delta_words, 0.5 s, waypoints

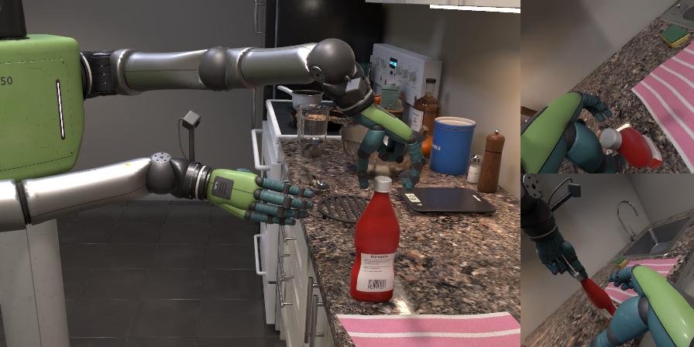R 57 319 850, 86 28 43, 48 -14 -87, 96, tips 16 -12 123, 21 106 124, 4 106 125, -13 107 122, -28 105 102. L 222 288 826, 0 100 0, -100 0 -5, 60, tips 15 -9 124, 24 -84 125, 6 -84 125, -10 -41 65, -21 -39 59. Camera 510, 1 32 95, 100 -3 0

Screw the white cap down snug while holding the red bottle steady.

R right 0t500500500i500500500m500500500r500500499l500499500 L left 2 up 11 away 1 open 1t500500500i500500500m500501500r500501501l500500501
